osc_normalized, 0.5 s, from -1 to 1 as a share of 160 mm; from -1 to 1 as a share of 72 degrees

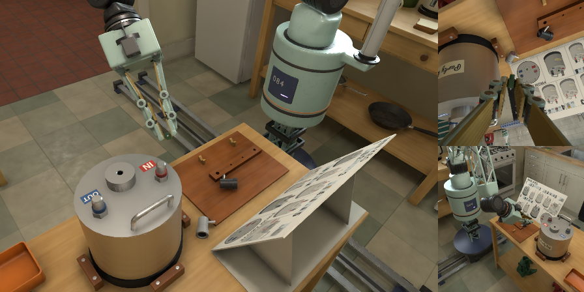R 766 105 220, 10 74 -67, -87 39 30, 17. Camera 1094 581 720, -54 -49 -69, -73 68 9

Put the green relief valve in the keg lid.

[0.435, 0.160, 0.270, 0.286, -0.265, -0.204, 1.00]
